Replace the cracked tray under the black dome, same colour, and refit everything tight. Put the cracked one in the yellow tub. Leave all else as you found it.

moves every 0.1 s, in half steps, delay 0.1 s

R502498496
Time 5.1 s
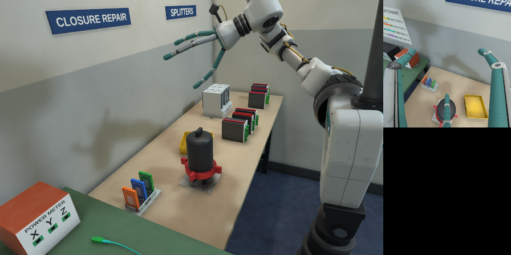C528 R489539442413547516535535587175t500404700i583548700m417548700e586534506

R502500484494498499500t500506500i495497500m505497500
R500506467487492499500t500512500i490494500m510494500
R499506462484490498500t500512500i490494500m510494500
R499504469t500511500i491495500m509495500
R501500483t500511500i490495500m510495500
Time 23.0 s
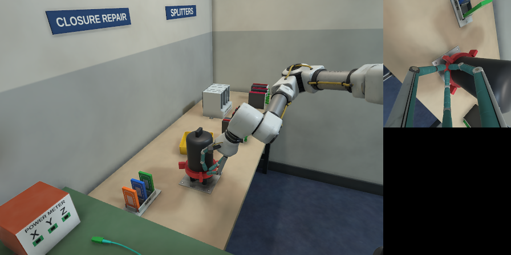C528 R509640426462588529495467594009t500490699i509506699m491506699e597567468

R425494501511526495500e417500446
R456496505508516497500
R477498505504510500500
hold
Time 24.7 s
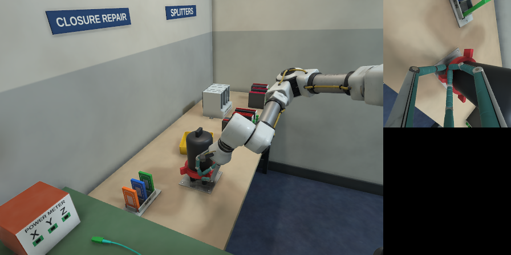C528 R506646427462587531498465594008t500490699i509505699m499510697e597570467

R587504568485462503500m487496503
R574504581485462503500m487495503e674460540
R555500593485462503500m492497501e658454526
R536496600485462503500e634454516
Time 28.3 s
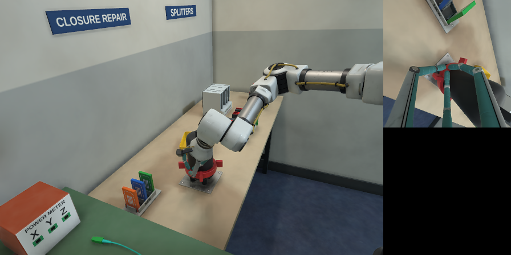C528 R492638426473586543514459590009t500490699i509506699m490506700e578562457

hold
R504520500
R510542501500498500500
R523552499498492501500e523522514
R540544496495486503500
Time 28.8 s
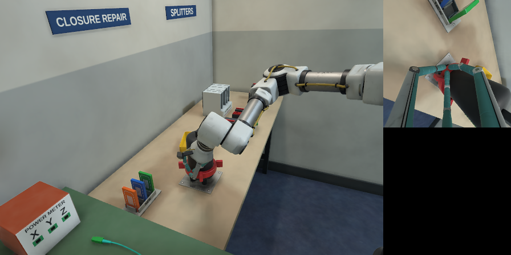C528 R492640426472586543514459590009t500490699i509506699m490506700e578564457

R562528493492478505500
R583514496489472505500
R598510508486466504500m493498502
R605510522486464504500m491497503e646490575
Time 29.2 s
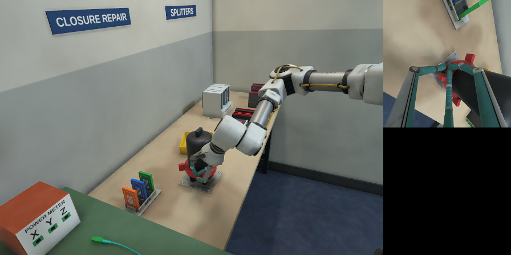C528 R501645426465587536504463593008t500490699i509506699m499509697e587566462

R604508540484462505500m489497503
R600508555483462504500m488497504
R586506570485460503500i499500500m486497504
R572504585485460503500m485496504
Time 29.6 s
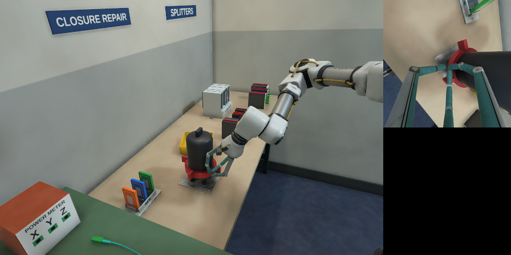C528 R515646431458588522486470594007t500490699i509506699m496508699e609564473

R551500598485460503500m490496502
R532498605485460503500
R511496609485462503500m497501500e594462506
R491496611485462503500m499501500e554462503
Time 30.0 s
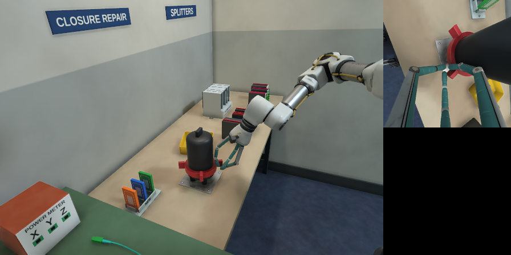C528 R523647443455589507468477592012t500490699i509505699m484500701e634560478

R470496605485462503500m500502500
R453496600487460501500m504503499
R433496588487460501500m507503499
R421494573486460500500
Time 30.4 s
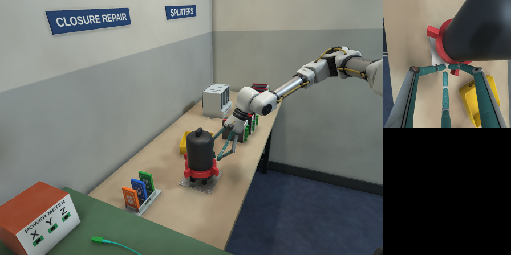C528 R519647460454588488448484584011t500490699i509505699m486504700e640554478

R418492551487464501500
R429490530488472500500
R463474510494484502500
R499450498500498500500e503480501
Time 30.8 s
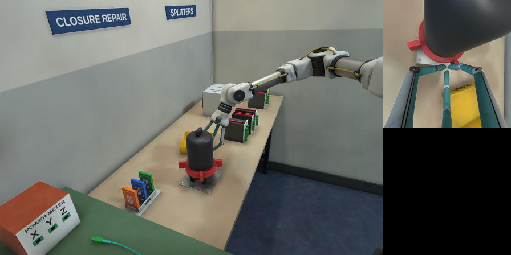C528 R507647468458587474434490574008t500490699i509505699m490505700e627554478

R523418495503500498500
R529392498503498498500
R520376501501490494500
R512366504500482493500m501501500
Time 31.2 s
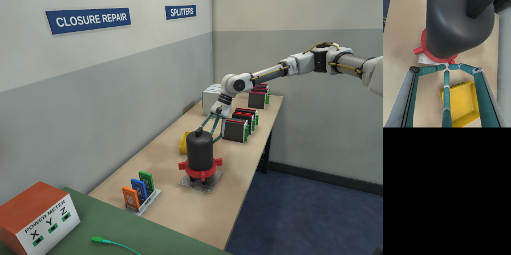C528 R509635468458587474433490573008t500490699i509505699m490505700e628550478

R506360506498478494500
R504358502497476492500e476454496
R500360496497474492500e462452493
R492364484497472492500t500497500i503501500m497501500e452448488
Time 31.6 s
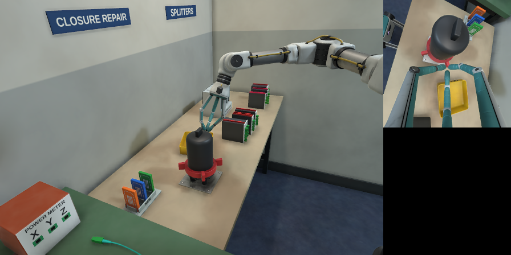C528 R511614469464588469425493566008t500490699i509505699m491506700e628544478

R478384455499470491500t500491500i508504500m492504500
R467412426498470489500t500490500i509505500m491505500
R456446402498472489500
R450476394497476492500t500497500
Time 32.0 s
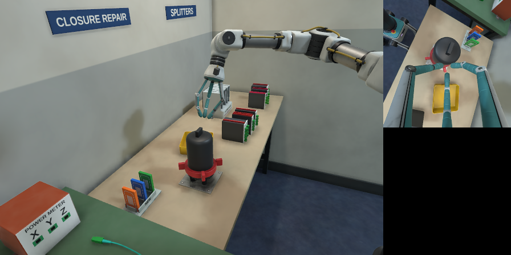C528 R508597463474589463415497553026t500480699i516509699m483510700e620536476

R457502411498482494500
R469516437e455502486
R482516464499494498500e473502491
R491510479
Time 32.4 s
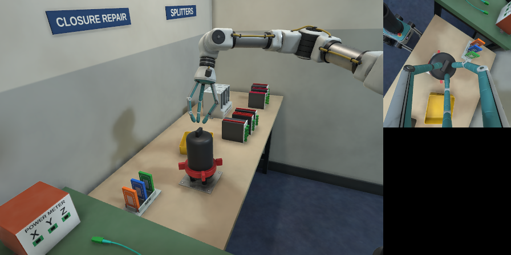C528 R502597450481590461411500545030t500479699i518510699m482511700e609535473

R498504489
hold
hold
hold
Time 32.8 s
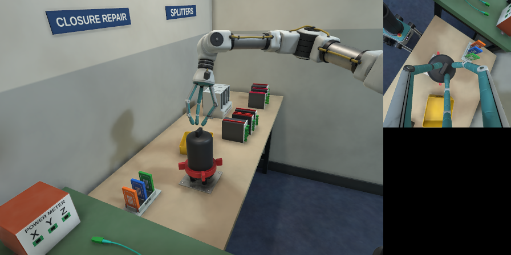C528 R501598448481590460410501544030t500479699i518510699m482511700e607535472

hold
R502516496501500502500
R503532498
R503546498503500501500
R502544499t500502500i498499500m503498500
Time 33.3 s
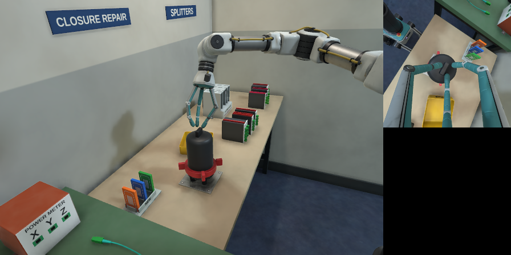C528 R501600448481590460410500544030t500479699i518510699m482511700e607536472

R501532497t500505500i496498500m505497500
R500520496
Rt500505500i496498500m501499500
Rt500501500i499499500m501499500
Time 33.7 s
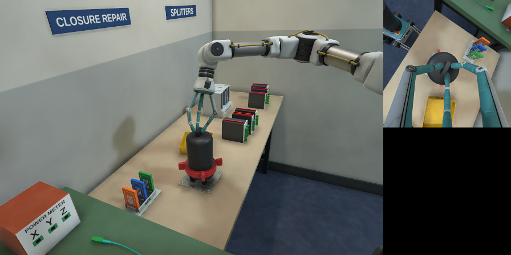C528 R501607448481590461410500544022t500483699i515509699m486509700e607538473

Rt500511496i486492495m514491494
Rt500522491i473484487m528483486
Rt500529487i465479481m536478480
Rt500529488i470479484m532478483
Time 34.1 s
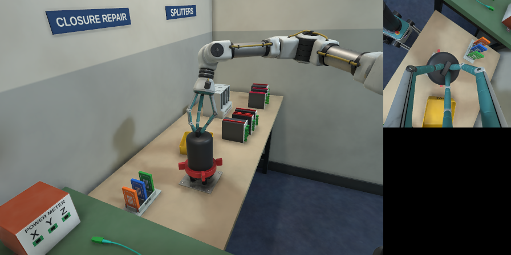C528 R501607448481590461410500544014t500485699i510508698m490508698e607538473

R501494497t500529488i473479485m529478484
R501486497t500528489i474478485m528477484
R501476497
R501466497
R502458496i475477485m528476483
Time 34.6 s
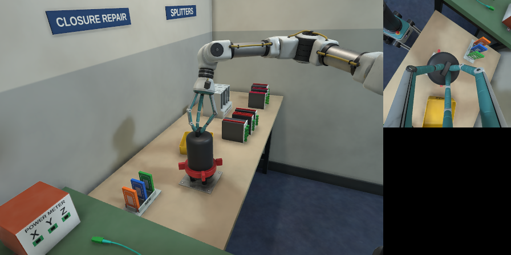C528 R501606448481590461410500544011t500486698i507508697m492507698e607538473

R502458496
R503458498t500528488i476476485m528476483
R503472498e496488498
Ri477476485m527475484
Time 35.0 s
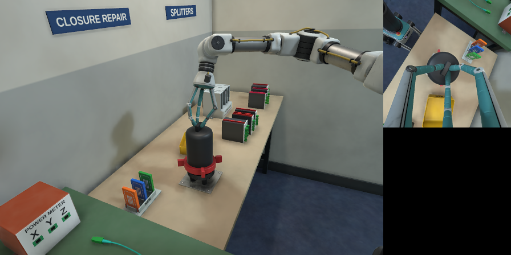C528 R501600448481590461410500544011t500485698i507507697m492507698e607536473

R501492497
Rm525475484
R501498497
hold
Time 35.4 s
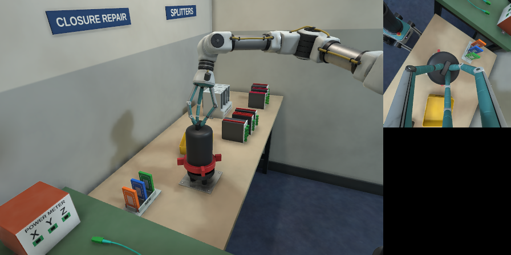C528 R501599448481590461410500544011t500484698i508506697m493506698e607535472

Rt500530488i478477486m524475485
hold
hold
hold
hold
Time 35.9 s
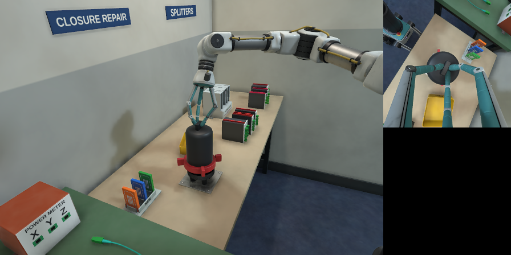C528 R501600448481590461410500544011t500484698i508506697m493506698e607535472

R502470496i479477487m523475485
R502442496
R501408497
R502390496t500531487i480477487m522474485e493462490
R501378497e493452485
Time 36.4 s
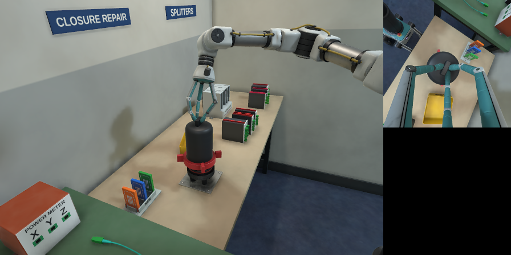C528 R501595448480590461410500544011t500484698i508506697m493506698e607533472

R501374494
R499378477
R496388453i481477487m521474485
R491422416
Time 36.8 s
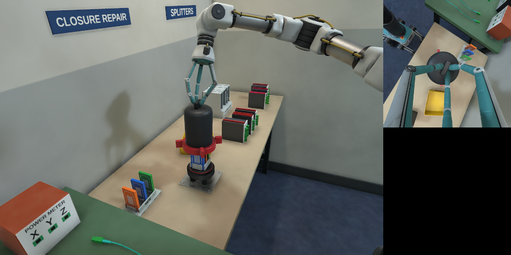C528 R501575448480590461410500544011t500484698i508505697m492506698e606525470

R486456383i482477488m520473486e479472483
R483486361e475478483
R482500352501500497500e471484481
R482516352e468488480
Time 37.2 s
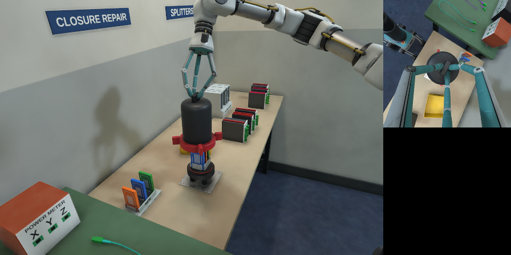C528 R499566436481590461410500544011t500484698i508505697m492505698e602520467

R484534358
R487562373i483477488m519473486
R489586391
R494612421e474538500
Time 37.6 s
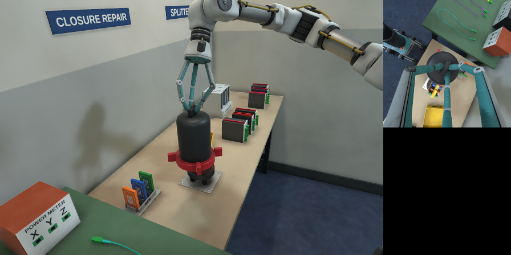C528 R496569414482591462410501544011t500484698i508505697m492505698e596518463

R495628448500500500500i484476489e480550506
R499640472e488556510
R500644486499500498500e488560510
R503646493i484476489m518473487
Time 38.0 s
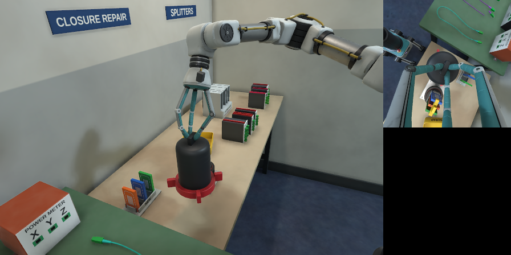C528 R495587402482591462410501544011t500483698i509505697m492505698e593525464

R504640495
R504622495
R502600496
R501572497e494532502
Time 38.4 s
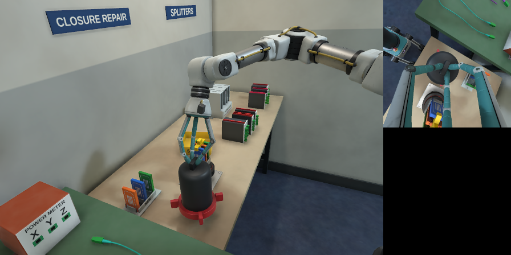C528 R495612401483591461410502544012t500483698i509504698m492504698e591534465

R502554496t500525491i488482492m514480491
R502534496t500509498i496494498m505493498
Rt500499500i501500500m499500500
Rt500499500i501501500m499500500
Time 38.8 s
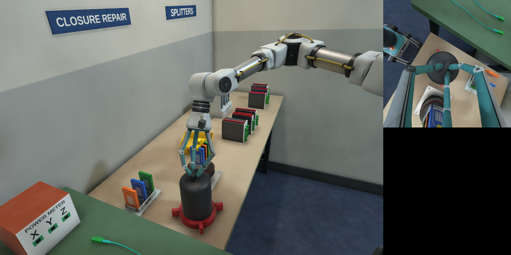C528 R495622401483591461410502544013t500483699i509505698m491505698e590538465

R501500497t500499499i501501499m499501499
R501500497502500499500t500499499i502501499m499501499
Rt500498500i503501500m498501500
Rt500498500
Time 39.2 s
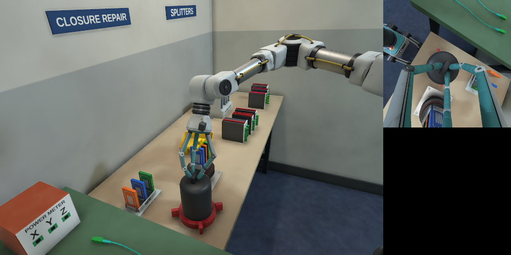C528 R495623401483591461410502544018t500479698i511506697m489506698e590539465

Ri501500500
R502492499i504502501m495503501
R502468499t500501501i504503501m494503501
R502440503i504503502
R505420530501500502500i503502501
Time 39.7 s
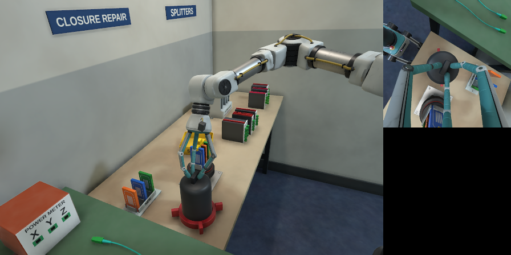C528 R495623401483591462410502544026t500478699i516508698m485509699e590539465

R511418564m499501500
R516436602m499501500e551484524
R521458627e552494526
R524476640e557500525
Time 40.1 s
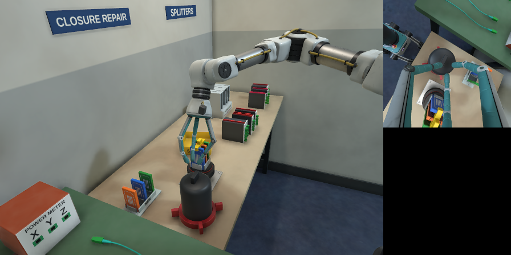C528 R495612407483591462410501544029t500479699i518510699m482510699e595535467

R523484645503500501500
R523486645
R521488639
R516500613
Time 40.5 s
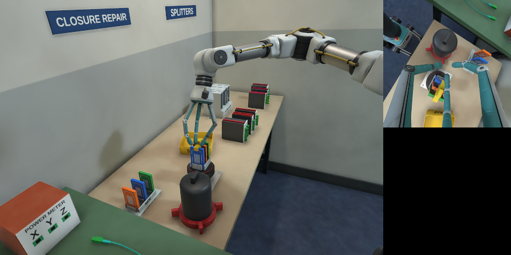C528 R499608431482591462410501544030t500479699i519510699m482511699e603535471

R512512581
R506516546
R502510522
hold
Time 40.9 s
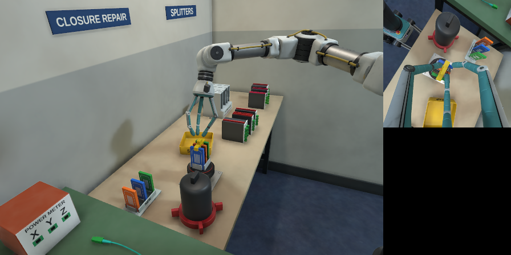C528 R501609447482591463410501544030t500479699i519510699m482511699e606538472

hold
hold
hold
R502516499
R501532502e498508501
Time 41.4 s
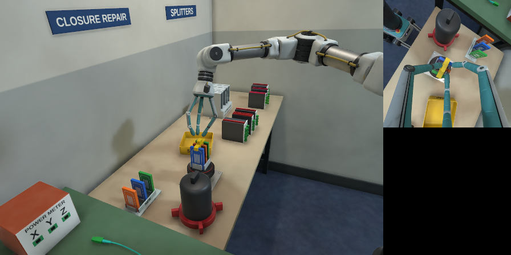C528 R501610448482591463410501544030t500479699i519510699m482511699e606538472

R501544502501500502500
R501544502t500503500i497499500m502499500
R502532499t500505500i496498500m504498500
R502520496t500505500i496498500
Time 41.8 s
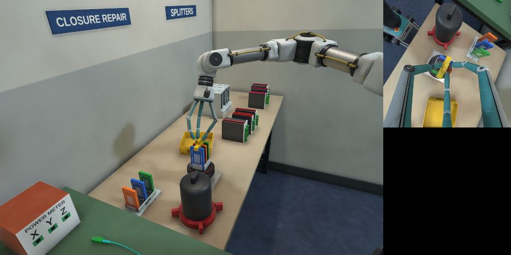C528 R501616449482591463410500544029t500479699i518510699m482511699e606539472

R502508496t500505500i496497500m504498500
Rt500504500i496498500m504498500
Rt500504499i496497499m504497499
R501500497t500510496i488493495m512492495
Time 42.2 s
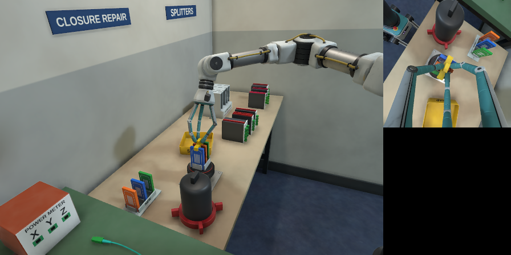C528 R501618449482591463410500544019t500485700i514508700m486509699e606540473

Rt500516493i480488491m519487491
Rt500517493i480488490m517487492
R502496499t500518494i482487492m512487494
R501484497t500515495i487488494m506490497
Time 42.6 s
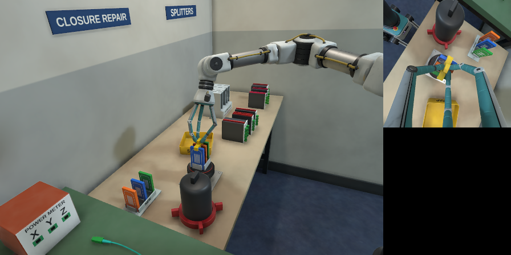C528 R501619449482591463410500544010t500487698i509507698m495507697e606541473

R501472497t500511497i491490496m502491499
R501462497t500512496m502491498
R502460499t500515495i489488494m505489496
R502466499t500517494i487486493m508488495
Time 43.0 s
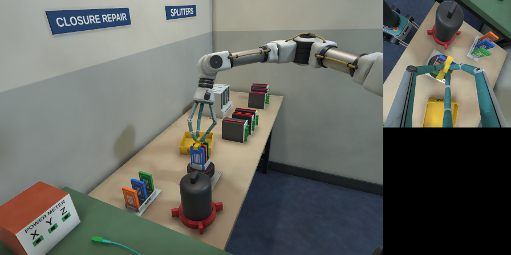C528 R501616449482591463410500544011t500486699i509507698m493506698e606540473

Rt500519493i486484492m510487494
hold
Rt500518494
Rt500513496i494488496m502491498
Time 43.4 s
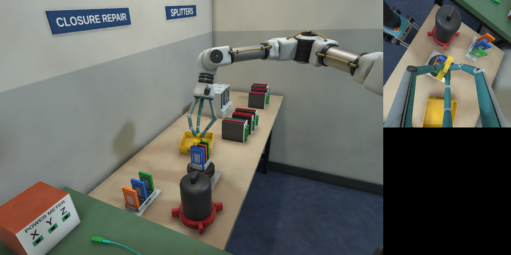C528 R501612449481591463410500544009t500486699i508506698m494506697e606538473

Rm501491498
hold
Rt500516495i494488496
R503494498
